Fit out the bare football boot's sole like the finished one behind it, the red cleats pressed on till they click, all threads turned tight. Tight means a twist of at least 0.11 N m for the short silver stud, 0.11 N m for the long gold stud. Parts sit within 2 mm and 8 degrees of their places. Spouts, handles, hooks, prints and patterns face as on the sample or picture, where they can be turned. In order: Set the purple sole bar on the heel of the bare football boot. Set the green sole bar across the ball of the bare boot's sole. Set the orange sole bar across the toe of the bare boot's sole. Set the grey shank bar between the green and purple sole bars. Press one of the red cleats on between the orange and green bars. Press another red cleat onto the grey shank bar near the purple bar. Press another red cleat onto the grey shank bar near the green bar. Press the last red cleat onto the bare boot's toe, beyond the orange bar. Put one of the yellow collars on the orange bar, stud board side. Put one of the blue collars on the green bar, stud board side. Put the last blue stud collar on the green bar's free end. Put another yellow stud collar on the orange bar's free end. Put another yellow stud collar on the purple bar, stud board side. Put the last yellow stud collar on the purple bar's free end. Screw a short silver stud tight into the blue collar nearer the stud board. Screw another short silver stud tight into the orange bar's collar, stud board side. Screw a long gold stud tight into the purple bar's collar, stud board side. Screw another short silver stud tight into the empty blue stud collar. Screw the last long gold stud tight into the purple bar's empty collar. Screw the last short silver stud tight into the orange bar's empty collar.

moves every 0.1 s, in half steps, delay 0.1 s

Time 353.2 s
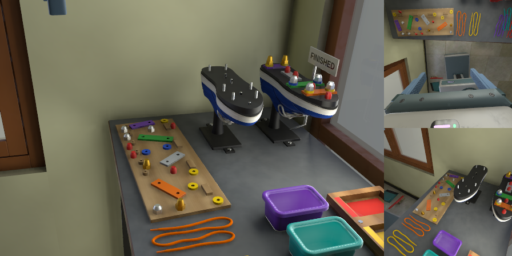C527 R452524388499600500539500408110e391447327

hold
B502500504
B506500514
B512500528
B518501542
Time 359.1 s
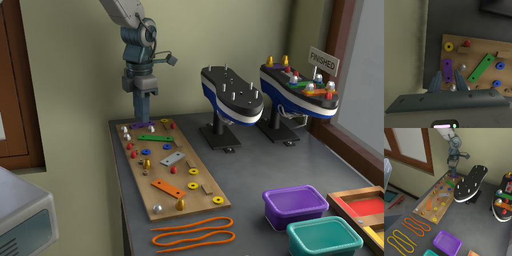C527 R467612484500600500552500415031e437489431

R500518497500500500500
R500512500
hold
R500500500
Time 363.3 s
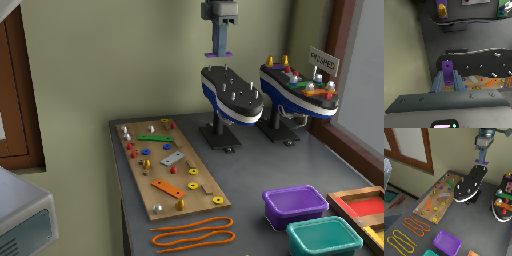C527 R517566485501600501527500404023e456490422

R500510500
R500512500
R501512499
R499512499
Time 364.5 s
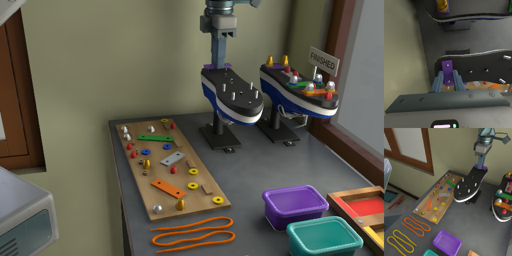C527 R516574486502600501528501404023e456492423

R500510500
R500506500
hold
hold
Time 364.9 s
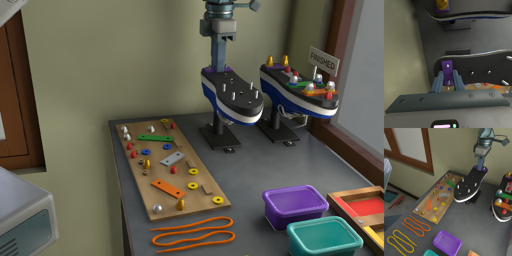C527 R516576486502600501528501404023e457492424

R500500500500500500510
R500500500500500500508
hold
hold
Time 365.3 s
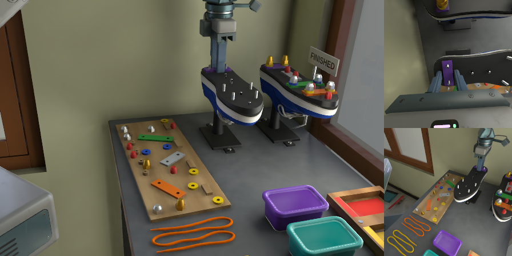C527 R516576486502600501528501404031e457492424

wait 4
R501498499
hold
hold
hold
R500492500
R500482500
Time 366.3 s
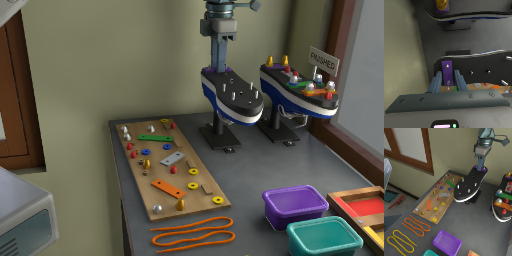C527 R517575486502600501528501404031e457492424

R497470497500502500500
R492464494500504500500
R473472484500506500500
R455488473500510500500
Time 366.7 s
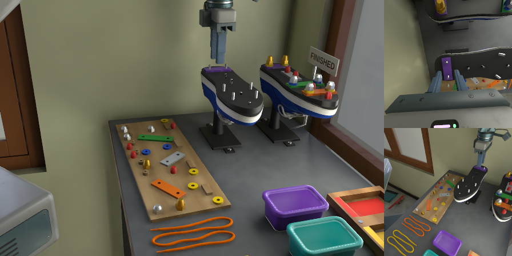C527 R515569485502600501526501403031e456490422

R437506463501512501500
R426526456500514503500e446448481
R423542456499516501500
R427554461499516501500
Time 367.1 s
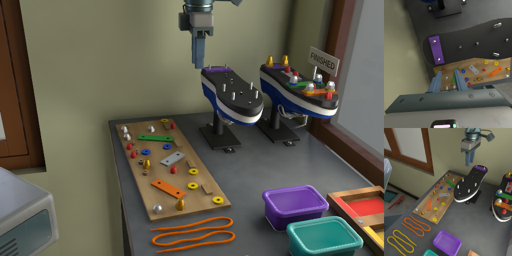C527 R501572476501600501517501401031e446478418

R436564461500516500500
R442572466500516500500
R451576472499516501500
R462580478500514503500
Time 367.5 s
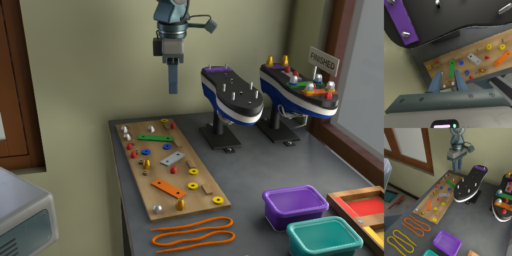C527 R488586468501600501505501400031e438474417

R474576486500512503500
R484566491500512500500
R490552495500510500500
R495540497500506500500
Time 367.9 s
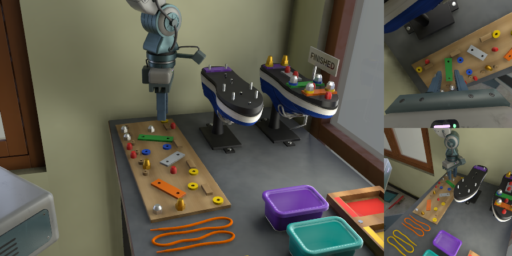C527 R483602465501600500495500400031e439478421

R499528499500504500500
R500518500
R500508500
hold
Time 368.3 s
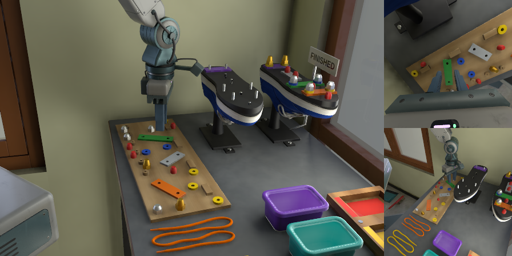C527 R482607465500600500492500400031e440482424

hold
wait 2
R500506500
R499514501500502500500
R499522501
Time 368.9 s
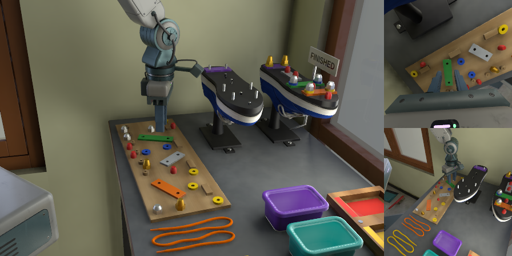C527 R482608465500600500492500400031e440482424

R500526500
R500526500
R500524500
R500520500
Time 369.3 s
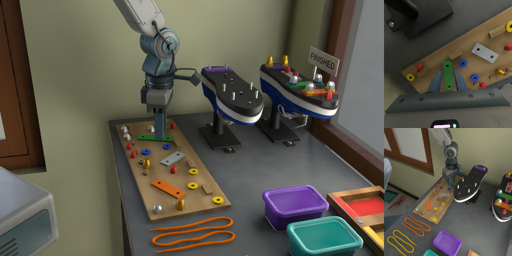C527 R482614465500600500492500400031e442485426

R501512499
hold
R500502500
R499500501499500501469
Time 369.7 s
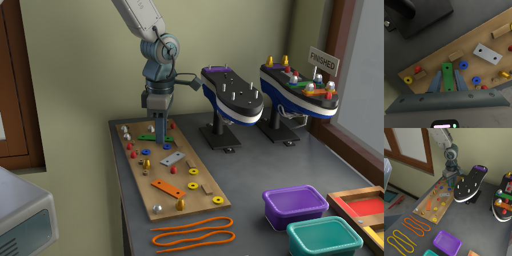C527 R482616465500600500492500400031e443487427

hold
hold
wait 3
R501490499
R501478499
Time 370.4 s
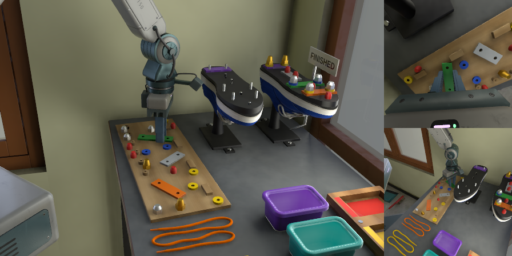C527 R482616465500600499492499400023e443487428

R501458499501496499500
R504440499500494500500
R513420494500490500500
R527408492500488500500
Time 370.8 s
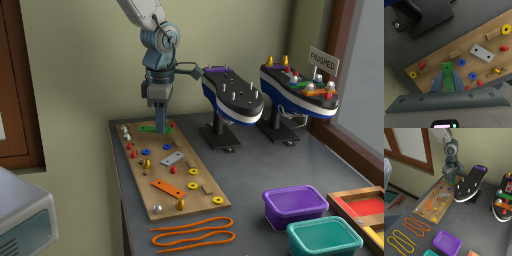C527 R482608465500600500494500400023e441482424

R539404487500486500500
R550408484499486501500
R560414483499486501500
R568418480500486500500
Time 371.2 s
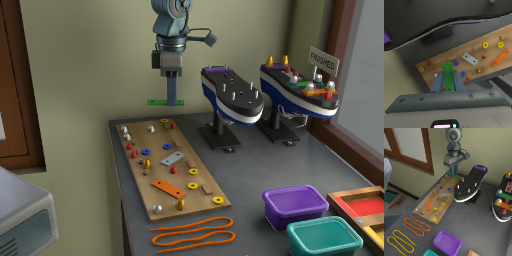C527 R490588462500600500504500400023e440473415

R575424479500486500500
R579432477500486500500
R583440476500486500500
R583448476499486499500
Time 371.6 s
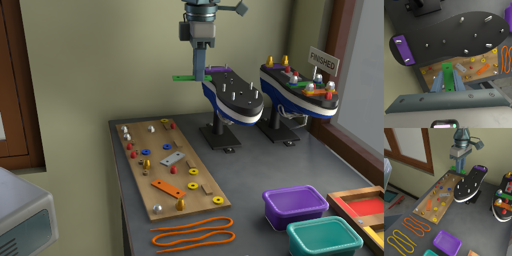C527 R506571458500600500515500401023e446471409

R579460477499488499500
R571474480500490500500
R558490483500492500500
R543504488500494500500
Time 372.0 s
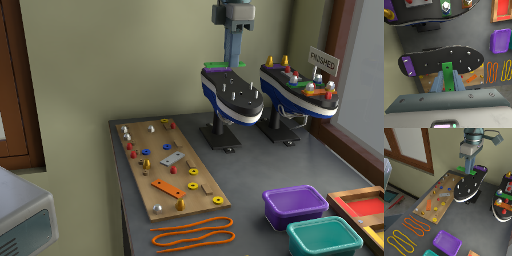C527 R523562454500600500524500403023e455474406

R524514494500496500500
R509516498
hold
hold
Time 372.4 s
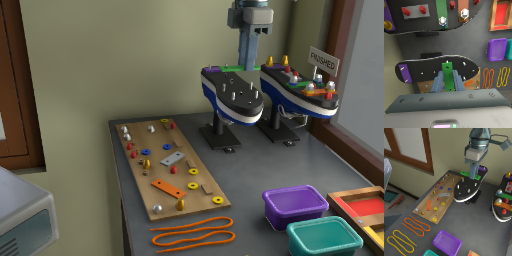C527 R529564452499600500527500404023e459477407

hold
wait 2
R499502501
R499508501
R499512501
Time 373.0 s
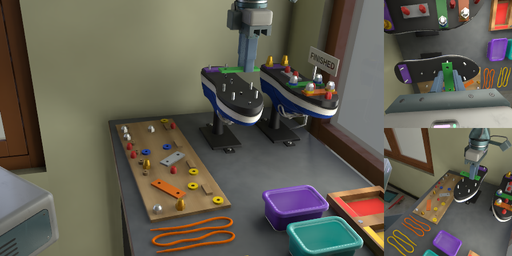C527 R529565452499600500527500404023e459477407

R500512500
R500510500
R500510500
R499512501
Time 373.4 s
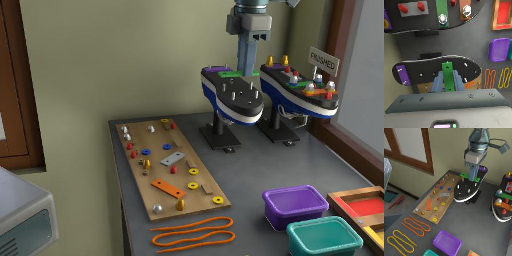C527 R529567452499600500527500404023e460478407

R500512500
R500512500
R500512500
R500512500
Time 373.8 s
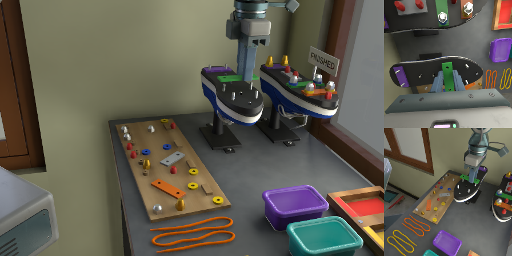C527 R529570453499600500527500404023e460478408

R500510500
R500510500
R500512500
R500512500
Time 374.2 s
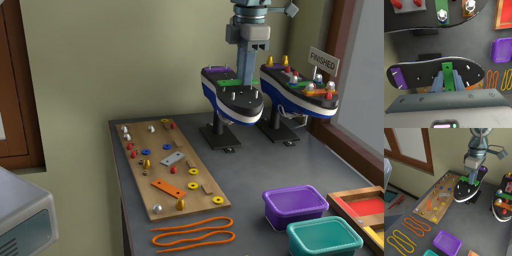C527 R529572453499600500527500404023e461479408

R500516500
R500512500
R500510500
R500510500
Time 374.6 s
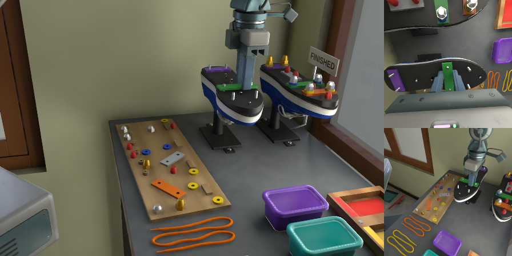C527 R529575452499600500527500404023e461480409

R500506500
hold
hold
R500500500500500500510
R500500500500500500508
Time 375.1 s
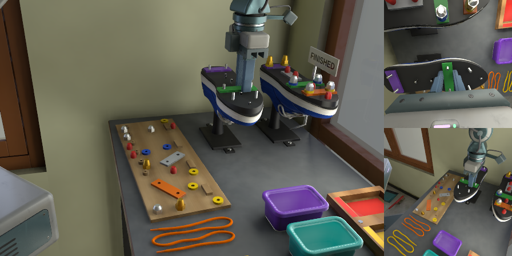C527 R529576452499600500527500404023e461480409

hold
hold
hold
hold
R500490500
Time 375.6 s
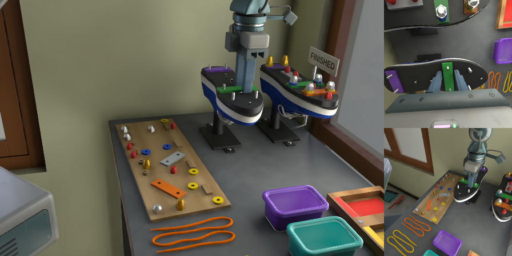C527 R529576453499600500527500404031e461480409

R500478500
R497464497501502499500
R493458493500508500500
R477462480500516500500
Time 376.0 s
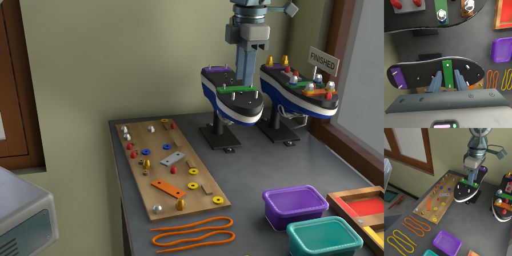C527 R529570452500600500526500403031e460479408

R461476465500522500500
R442496450500528500500
R431516438500532500500
R428532435500534500500
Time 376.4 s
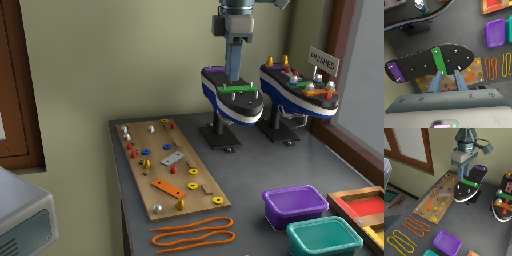C527 R519567444500600500508500400031e453470403

R431540435500536500500
R431548438500536500500
R434554441500536500500
R436560444499536501500
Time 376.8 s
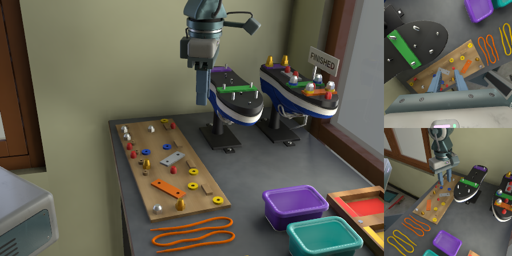C527 R504576430501600500481501402031e444462398

R441566446499534501500
R447572453500534500500
R454572458500534500500
R463570468500530500500
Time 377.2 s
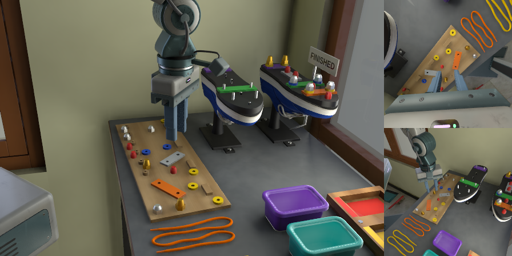C527 R492591418501600500456500410031e442462397

R473564476501524501500
R484554485500520500500
R492544491500516500500
R496530498500510500500
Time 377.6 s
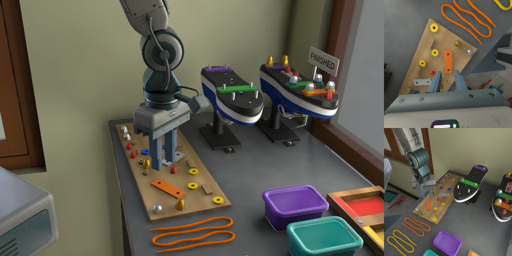C527 R487604414501600500441500419031e447466401

R499518499500506500500
hold
hold
hold
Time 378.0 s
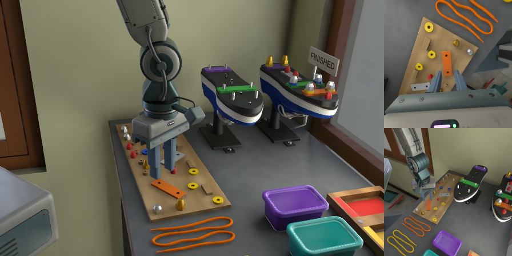C527 R487607413501600500438500422031e450469403

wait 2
R499508501501500501500
R499516501501502501500
R501522501
R501524501
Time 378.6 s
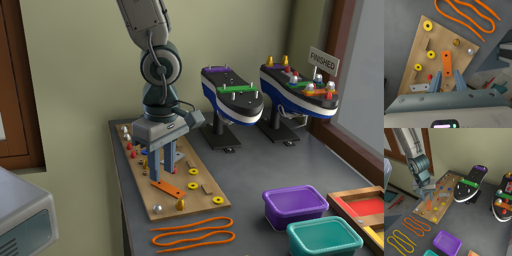C527 R487609413500600500437500422031e451469403

R500526500
R500524500
R500518500
R500510500
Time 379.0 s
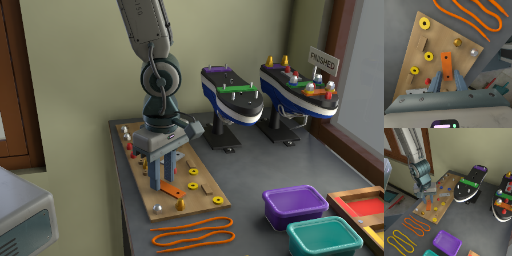C527 R487615414500600500437500422031e456473405

R500506500
hold
hold
R500498500500500500469
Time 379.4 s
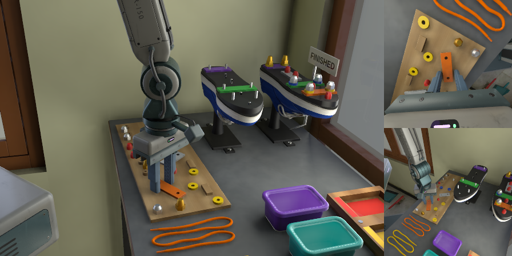C527 R487616414500600500437500422031e457474405

hold
R500500500
hold
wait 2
R500490500
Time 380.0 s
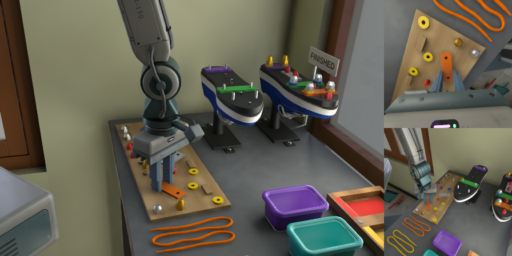C527 R487616414500600500437500422023e457474405

R500476500500498500500
R497460500500492500500
R496444501500484500500
R503426506499474501500
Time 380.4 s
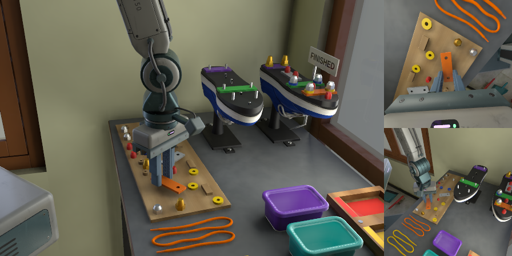C527 R487611414500600500439500421023e453471404

R514414512499466501500
R530412521500464500500
R544416528500462500500
R552422531500462500500
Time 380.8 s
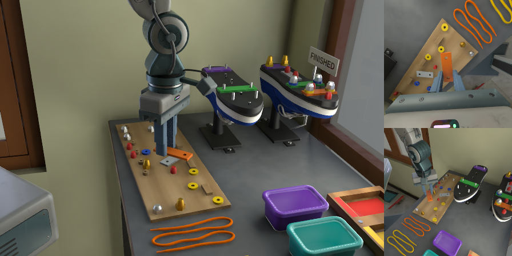C527 R490594416500600500459500409023e443462397

R558426534500462500500
R562432536500462500500
R567436539499462499500
R569442541499462499500
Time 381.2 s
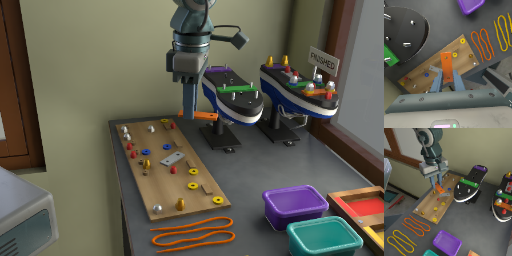C527 R502577424499600500486500401023e443460394

R569448541500464500500
R565456536500468500500
R558466531500472500500
R548478527500476500500
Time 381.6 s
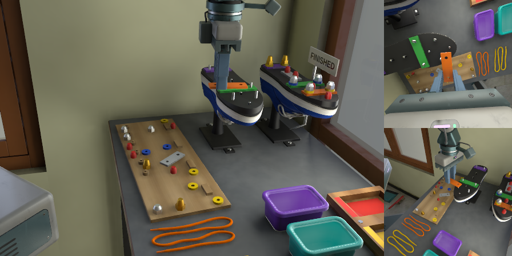C527 R516566433499600500513500401023e449464396

R536490522500482500500
R522502513501490499500
R508508506501494499500
R501508501
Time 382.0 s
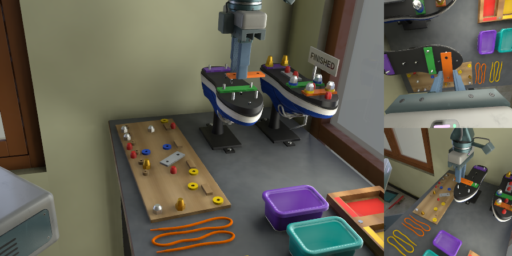C527 R524563437499600500527500404023e454468398

hold
hold
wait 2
R500502500
R500506500500502500500
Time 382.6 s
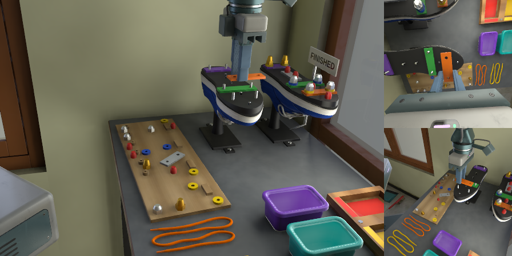C527 R524564438500600500528500404023e455468398

R500510500e498504510
R500512500
R500512500
R501512499
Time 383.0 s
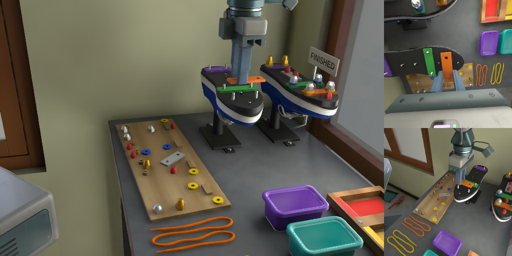C527 R524566438500600500527500404023e455469400

R501512499
R500512500
R499510501
R500510500
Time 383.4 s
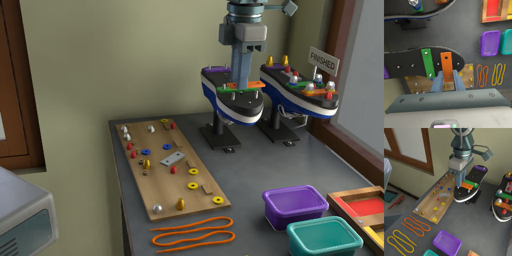C527 R525569437500600500527500404023e455470400

R500512500
R500512500
R500510500
R500510500
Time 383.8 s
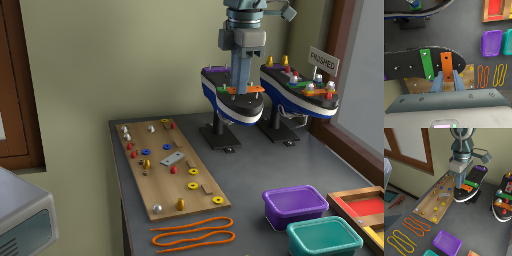C527 R524571437500600500527500404023e456470401

R500512500
R500512500
R500512500
R500512500
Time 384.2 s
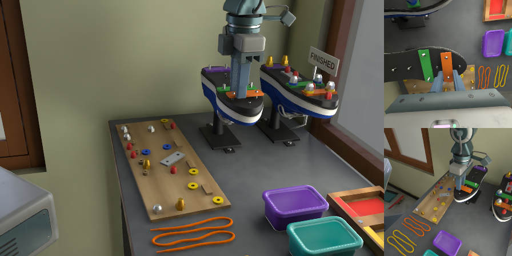C527 R524574438500600500527500404023e457471401

R500510500
hold
hold
R500500500500500500510
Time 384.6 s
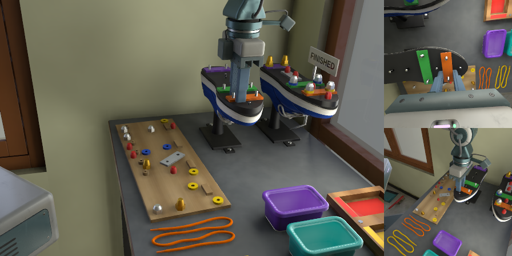C527 R524576438500600500527500404023e457472402

R500500500500500500508
hold
hold
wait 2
R500488500
